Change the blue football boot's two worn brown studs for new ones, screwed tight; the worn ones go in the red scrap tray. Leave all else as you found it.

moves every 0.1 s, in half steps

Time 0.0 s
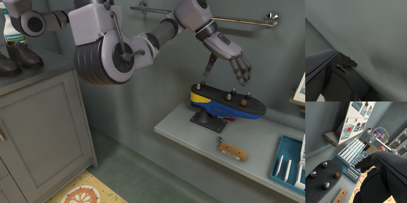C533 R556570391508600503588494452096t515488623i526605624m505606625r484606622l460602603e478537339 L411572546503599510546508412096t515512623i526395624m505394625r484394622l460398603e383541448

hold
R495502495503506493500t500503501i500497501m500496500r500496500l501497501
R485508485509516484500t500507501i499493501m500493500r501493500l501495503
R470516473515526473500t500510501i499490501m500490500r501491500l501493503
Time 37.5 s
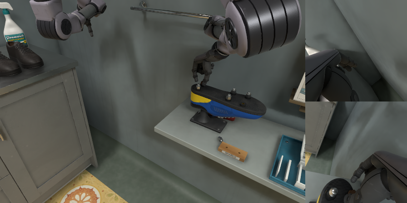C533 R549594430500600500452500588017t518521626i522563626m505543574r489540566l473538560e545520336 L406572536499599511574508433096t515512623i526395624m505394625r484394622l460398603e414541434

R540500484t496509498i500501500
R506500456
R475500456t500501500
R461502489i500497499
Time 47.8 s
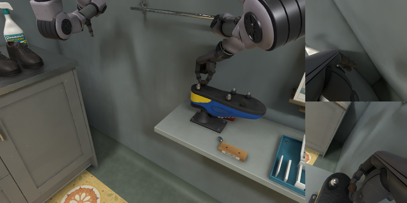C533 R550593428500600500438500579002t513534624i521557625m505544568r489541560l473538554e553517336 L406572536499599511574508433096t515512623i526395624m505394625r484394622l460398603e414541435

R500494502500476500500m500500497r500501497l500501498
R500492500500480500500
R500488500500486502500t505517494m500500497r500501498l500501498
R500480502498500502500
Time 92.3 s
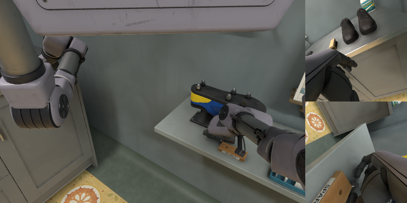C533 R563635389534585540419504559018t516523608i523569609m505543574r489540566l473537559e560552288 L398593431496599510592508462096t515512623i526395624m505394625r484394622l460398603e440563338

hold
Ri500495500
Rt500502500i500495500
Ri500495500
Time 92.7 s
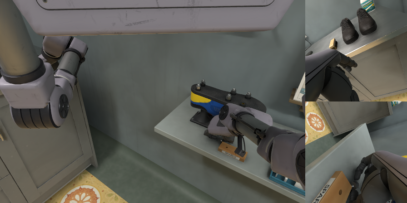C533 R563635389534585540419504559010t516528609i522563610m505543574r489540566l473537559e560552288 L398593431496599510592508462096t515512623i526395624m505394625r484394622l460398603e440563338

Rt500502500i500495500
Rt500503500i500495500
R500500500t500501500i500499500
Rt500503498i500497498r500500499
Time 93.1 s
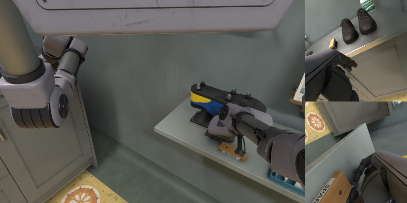C533 R563635389534585540419505558007t516529609i522559610m505543574r489540566l473537559e560552288 L398593431496599510592508462096t515512623i526395624m505394625r484394622l460398603e440563338

Rt501507497i500494496m500500497r500500497l500500498
R500500500t501508496i500492495
Rt500504499i499495498m500500497r500500497l500500497
Rt500504499i499496499m500500497r500500497
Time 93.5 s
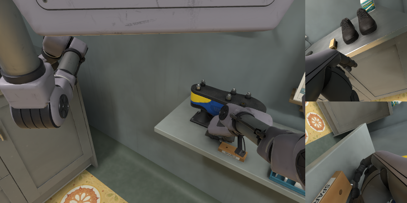C533 R563635389534585540419505558003t516532607i522557608m505543571r489540563l473537557e560552288 L398593431496599510592508462096t515512623i526395624m505394625r484394622l460398603e440563338

Rm500500497l500500498
Rt501505499i500494498m500500497r500500497l500500498
Rm500500497l500500498
R500498500t501505499i499493497m500500497r500501497l500501498
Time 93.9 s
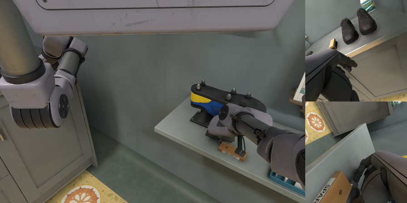C533 R563635389534585540419505559003t515532608i522557609m505543567r489540559l473537554e560552288 L398593431496599510592508462096t515512623i526395624m505394625r484394622l460398603e440563338

R500496498t501506498m500500497l500501498
R500492498t501507498i499492496r500501498l500501498
R498488498m500501498r500501499l500501498
R497484496r500501499
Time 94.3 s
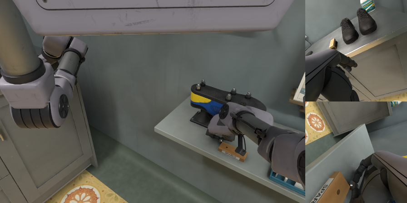C533 R563633389534585540419505558002t515533608i522556610m505544564r488542557l473539552e559551287 L398593431496599510592508462096t515512623i526395624m505394625r484394622l460398603e440563338

R497484496m500501499r500501499l500501499
R498490498t502508497i499492495r500501499l500501499
R500496500
Ri499491495
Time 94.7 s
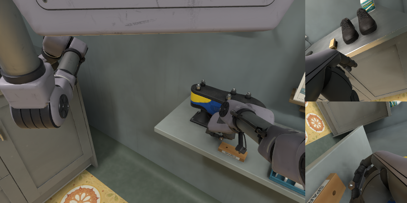C533 R563631388534585540419505559003t515533608i522556610m505545563r488543556l472540551e559551286 L398593431496599510592508462096t515512623i526395624m505394625r484394622l460398603e440563338

hold
R498496498i499491494
R493480495500496498500t502509497
R486468492499490494500
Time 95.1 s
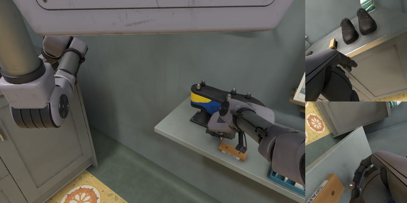C533 R562629388534585540418505557003t515533608i522556610m505545563r488543556l472540550e558550285 L398593431496599510592508462096t515512623i526395624m505394625r484394622l460398603e440563338

R475474497502474491500i499490494
R464488505504458491500
R458498514501446496500t502510496i499490493
R457508519496440501500i499489493
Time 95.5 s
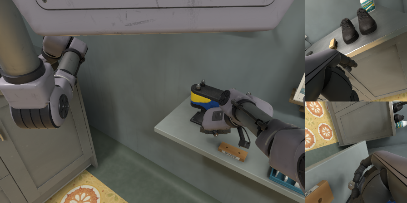C533 R554626389526583550406510533003t515533608i522556610m505545563r488543556l472540550e558550286 L398593431496599510592508462096t515512623i526395624m505394625r484394622l460398603e440563338

R463520519493446507500
R473532517492458512500
R483540509494476509500
R494540503
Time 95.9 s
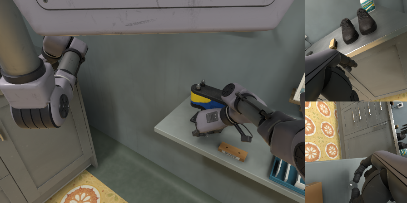C533 R548632392506585552400506503003t515533608i522556610m505545563r488543556l472540550e564555296 L398593431496599510592508462096t515512623i526395624m505394625r484394622l460398603e440563338

R498524500
R500508500
R502502500
hold
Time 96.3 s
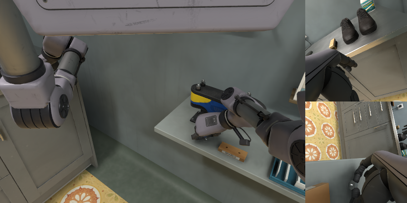C533 R547635392505586551400505502002t515533608i522556610m505545563r488543556l472540550e565556297 L398593431496599510592508462096t515512623i526395624m505394625r484394622l460398603e440563338

Rt502507498i499492495
Rt501502499i500497498
Rt500499500i500501500
R500500500
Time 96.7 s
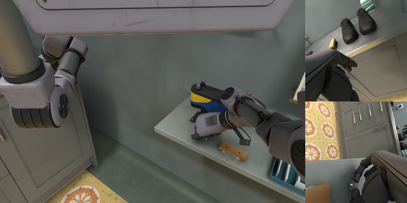C533 R547635392505586551400505502004t515531608i522557610m505545563r488543556l472540550e565556297 L398593431496599510592508462096t515512623i526395624m505394625r484394622l460398603e440563338

Rt500499500i500501500
Rt500499500i500501500
Rt500497500i500503500
Rt500493502i501509500m500499503r500499503l500499503
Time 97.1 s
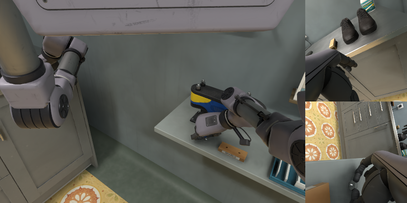C533 R547635392505586551400505502008t515529608i522560610m505545563r488543556l472540551e565556297 L398593431496599510592508462096t515512623i526395624m505394625r484394622l460398603e440563338

Rt501491501i501511500m500499507r500499505l500499504
Rt501495500i501507500m500498507r500499505l500499504
Rt500499499m500500506r500499506l500499505
Rt500502499i500501500m500500505r500499505l500499504
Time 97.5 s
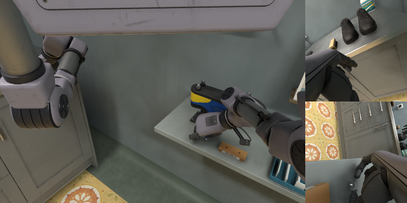C533 R547635392505586551400505502017t515523609i523568610m505543571r489541563l473538557e565556297 L398593431496599510592508462096t515512623i526395624m505394625r484394622l460398603e440563338

Rr500499504l500499504
hold
Ri500501500
R500502500
hold
R500498500502498500500
R500494500
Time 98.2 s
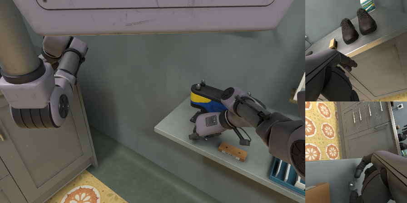C533 R547635392505586552400505502016t515525608i523569610m505543574r489540566l473538560e565556297 L398593431496599510592508462096t515512623i526395624m505394625r484394622l460398603e440563338

R500490500
R500490500i500499500
R500494500
hold
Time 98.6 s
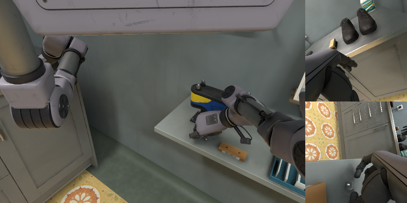C533 R547633392505585552400505501016t515525608i523568610m505543574r489540566l473538560e565556297 L398593431496599510592508462096t515512623i526395624m505394625r484394622l460398603e440563338

hold
R496478503506500499500
R491460506510500500500
R490470510507500503500
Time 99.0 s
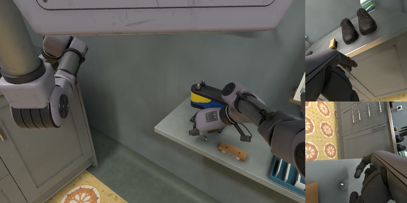C533 R546629393505583555400505502016t515525608i523568610m505543574r489540566l473538560e564555294 L398593431496599510592508462096t515512623i526395624m505394625r484394622l460398603e440563338

R491488518503502504500
R495496515
R497500505
hold
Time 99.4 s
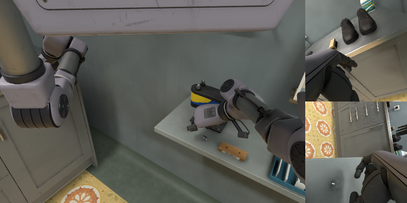C533 R545627395504583556400503503016t515525608i523568610m505543574r489540566l473538560e563555296 L398593431496599510592508462096t515512623i526395624m505394625r484394622l460398603e440563338

hold
B500500499
B502504492
B506512480
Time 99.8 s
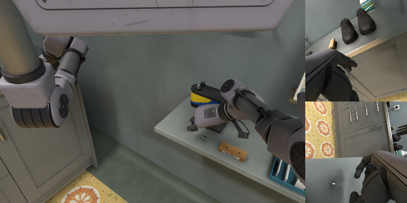C533 R546627395505583556400503503016t515525608i523568610m505543574r489540566l473538560e562555295 L399593432496599510592507462096t515512623i526395624m505394625r484394622l460398603e439563339

B511521466
B515528453
B518534442
B521539433
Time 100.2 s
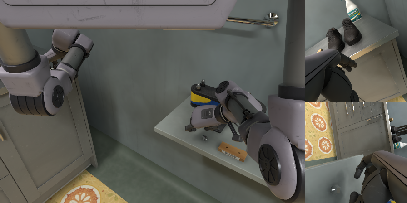C533 R544627394512583555401503517016t515525608i523568610m505543574r489540566l473538560e547555293 L403593450497599510586508450096t515512623i526395624m505394625r484394622l460398603e431563353

B523542429
B524543427
B524541429
B521537435
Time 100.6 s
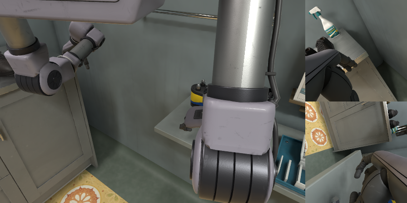C533 R540627393523583551407503538016t515525608i523568610m505543574r489540566l473538560e522555293 L415593478499599511573508432096t515512623i526395624m505394625r484394622l460398603e422563377

B519534440
B515529450
B511522464
B507513478
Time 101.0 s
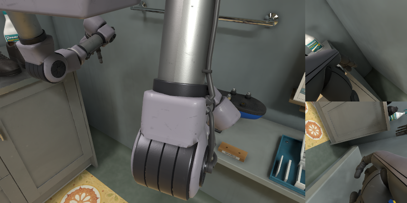C533 R538627393531583547414503551016t515525608i523568610m505543574r489540566l473538560e505555297 L427593496501599511562508422096t515512623i526395624m505394625r484394622l460398603e419563394

B503506490
B501509495
B501521490
B503535482
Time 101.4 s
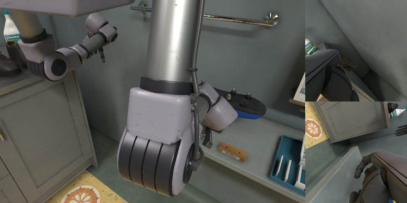C533 R536627393533583546416504554016t515525608i523568610m505543574r489540566l473538560e499555299 L429594499502599510560507420096t515512623i526395624m505394625r484394622l460398603e416563399

R493500505 B505547476
B506555472
B507559470
B507560469
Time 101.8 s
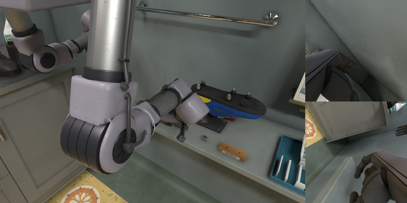C533 R520627400536583543420503561016t515525608i523568610m505543574r489540566l473538560e476555308 L421593515502599510553508415096t515512623i526395624m505394625r484394622l460398603e401563415

B506556472
B505549475
B504538480
B502525487
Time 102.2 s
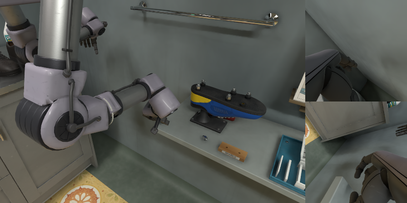C533 R505627408539583540425503566016t515525608i523568610m505543574r489540566l473538560e455555319 L415593530503599510546508412096t515512623i526395624m505394625r484394622l460398603e388563432

B501510495
hold
hold
hold
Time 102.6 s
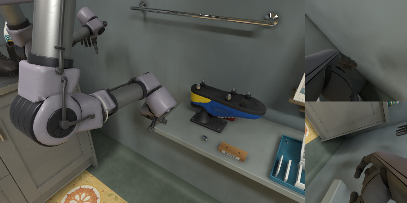C533 R504627408540583540426504567016t515525608i523568610m505543574r489540566l473538560e453555321 L416593531503599510545507411096t515512623i526395624m505394625r484394622l460398603e387563434

hold
hold
hold
R511498496494512501500i500499500
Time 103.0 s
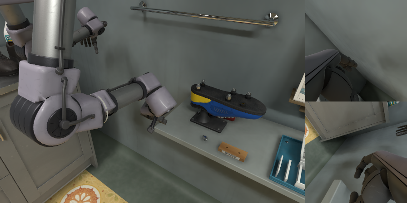C533 R504627408540583540426503567016t515525608i523568610m505543574r489540566l473538560e453555321 L416593531503599510545508411096t515512623i526395624m505394625r484394622l460398603e387563433

R522498490486528503500t501503500i500497499m500500499r500500499l500500499
R534498485482540501500t500501500i500499500m500501500r500500501l500499500
R541496482480552502500m500500501r500500501l500500501
R547496479480562500500m500500501l500500501
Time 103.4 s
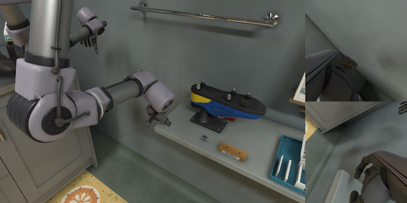C533 R511627404546587517447511584014t516526608i523567609m505544574r489540566l473537560e449556324 L415593531503599510545508411096t515512623i526395624m505394625r484394622l460398603e387563434

R552496476479568498500i500501500
R552494476483568497500
R548494476487566494500
R548494476488564492500
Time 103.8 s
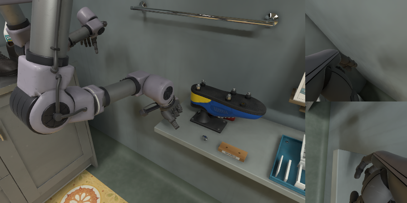C533 R522626397546587482494523597015t516526608i523568609m505543574r489540566l473537560e446557332 L416593531503599510545508411096t515512623i526395624m505394625r484394622l460398603e387563434

R544496477492562489500
R544496477495562485500
R543496478499558484500
R543498478502556481500
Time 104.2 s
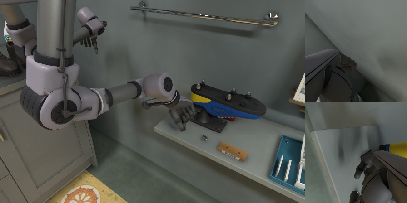C533 R532625392540582460539525589015t515526608i523568609m505543574r489540566l473537560e448559337 L415593531503599510545508411096t515512623i526395624m505394625r484394622l460398603e387563434

R541498478504554479500
R541500478508552476500
R539500480509550474500
R535504483511544471500
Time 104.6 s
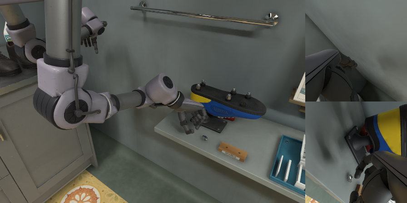C533 R540624386535579449574511567015t515526608i523568609m505543574r489540566l473537560e453561338 L415593531503599510545508411096t515512623i526395624m505394625r484394622l460398603e387563434

R534508487513540471500
R531516492512532475500
R527524501509522482500
R520532508504512489500
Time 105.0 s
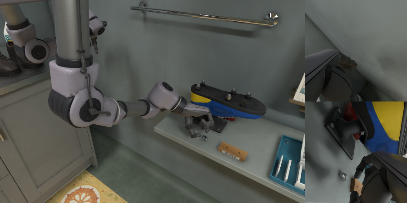C533 R547628385536577447588491547015t515526608i523568609m505543574r489540566l473537560e459562342 L416593531503599510545508411096t515512623i526395624m505394625r484394622l460398603e387563434

R514534511
R508522509
hold
hold
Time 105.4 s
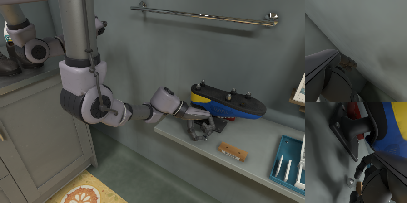C533 R549632387537576447588490546015t515526608i523568609m505543574r489540566l473537560e463563345 L415593531503599510545508411096t515512623i526395624m505394625r484394622l460398603e387563434

hold
R502506502
R505512503
R505512505502500500500
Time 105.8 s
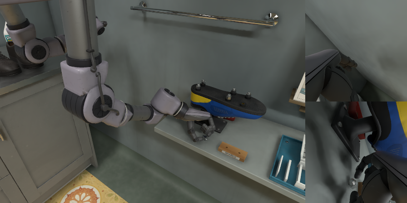C533 R549634387536576447588490546015t515526608i523568609m505543574r489540566l473537560e463563346 L416593531503599510545508411096t515512623i526395624m505394625r484394622l460398603e387563434

R503510504
R502508502
R500506502
hold
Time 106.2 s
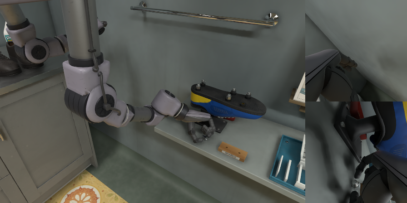C533 R550636387537577447588489546014t515526608i523567609m505543574r489540566l473537560e464563346 L416593531503599510545508411096t515512623i526395624m505394625r484394622l460398603e387563434

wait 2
Rt500503500i500497500
Rt500505500i500495500
hold
Ri500496500
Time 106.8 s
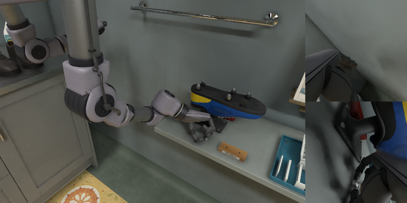C533 R550636388537577447588489546008t516530608i522563609m505543574r489540566l473537560e464563347 L416593531503599510545508411096t515512623i526395624m505394625r484394622l460398603e387563434

Ri500496500
Rt500501500i500496500
Rt500500501i500500501
Rt500502499i500498499m500500499r500500499l500500499
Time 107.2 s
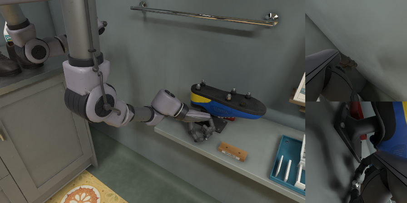C533 R550635388537577447588489546006t515530609i522561609m505543574r489540566l473537560e464563347 L416593531503599510545508411096t515512623i526395624m505394625r484394622l460398603e387563434

Rt501506497i500495497m500500497r500500497l500500497
Rt501509496i499492496
Rt501504498i500495498m500500497r500500497l500500497
Rt501503499i500497499m500500497r500500497l500500498
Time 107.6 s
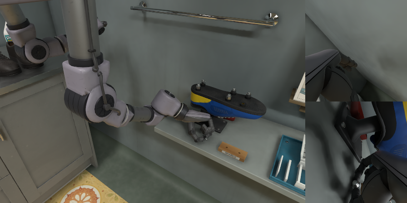C533 R550636387537577447588489546004t515532608i522559608m505543571r489540563l473537556e464563347 L415593531503599510545508411096t515512623i526395624m505394625r484394622l460398603e387563434

R502500500i500497500m500500497r500500497l500500498
Rm500500497r500500497l500500498
R500500498m500500497r500501497l500500498
R500498498t501505499i500497499m500500497l500501498
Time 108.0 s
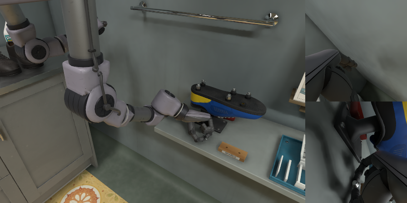C533 R550635387537577447588489546005t515531608i522559609m505544567r488541559l473537554e464563346 L415593531503599510545508411096t515512623i526395624m505394625r484394622l460398603e387563434

R497494496t501504499m500500497r500501498l500501498
R497488494t501505499i500496499m500501498r500501498
R495486495l500501499
R495484493
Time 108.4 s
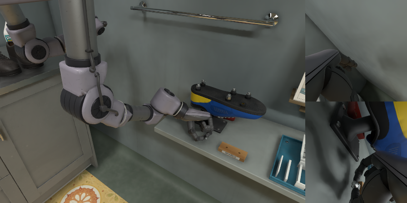C533 R549633386537577447588489546005t515532608i522559610m505544564r488542557l473539552e463563345 L415593531503599510545508411096t515512623i526395624m505394625r484394622l460398603e387563434

R495486493
hold
hold
hold
hold
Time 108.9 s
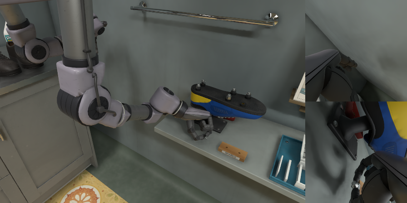C533 R548632386537577447588489546005t515532609i522559610m505544564r488542556l472539552e462563343 L415593531503599510545508411096t515512623i526395624m505394625r484394622l460398603e387563434

R497478493504502499500
R495456485513506495500
R502446481529514490500
R513442485544522487500t501506497i500495497m500500499l500501499
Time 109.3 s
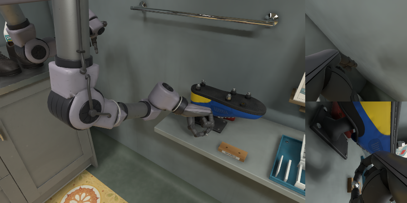C533 R548624383537581455590481539005t515532609i522559610m505544564r488542556l472539552e459562338 L415593531503599510545507411096t515512623i526395624m505394625r484394622l460398603e387563434

R522440490556526485500t501505498i500496498
R529440492564528486500i500495498
R531442494567528489500t501506497r500501500
R534444497568526493500t501507497i499494497
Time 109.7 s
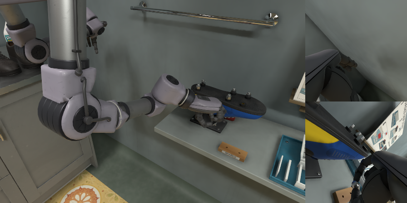C533 R554611383538592488592462506004t515532608i522559609m505544563r488542556l472540551e460559327 L415593531503599510545507411096t515512623i526395624m505394625r484394622l460398603e387563434

R539446503569524497500t501508496i499493496
R544446506572524502500t502509496i499492496r500500499
R549448509571522507500t502510496i499491496
R551452511569520511500m500501499
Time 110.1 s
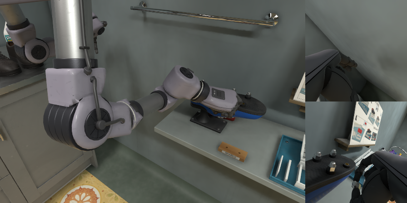C533 R563600386538587530591470470004t515532608i522558609m505544563r488543556l472540551e470556317 L415593531503599510545507411096t515512623i526395624m505394625r484394622l460398603e387563434

R552458514566520516500t502511495
R550466517559518519500t503511495
R544480518550514519500
R538492515542512518500
